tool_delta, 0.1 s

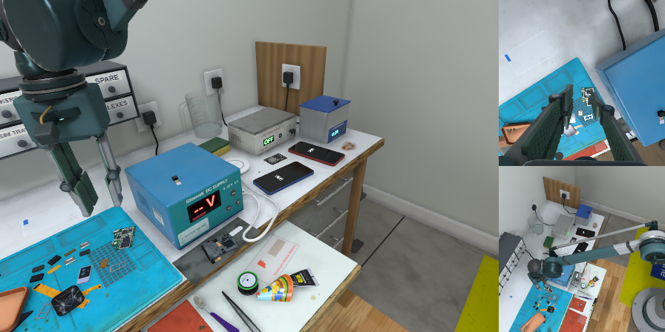R -310 316 441, 0 100 0, 98 0 19, 40. Camera 412, -3 52 86, 100 6 0

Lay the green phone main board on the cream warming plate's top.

R500500520500500499500
